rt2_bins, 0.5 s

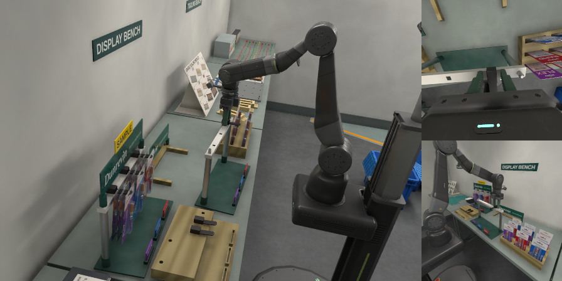R 505 -132 245, -1 0 -100, -6 -100 0, 40. Base. Camera 333 1250 880, 14 -87 -47, -97 -21 10

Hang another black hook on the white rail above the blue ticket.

0 125 134 168 128 128 128 163 128 128 128
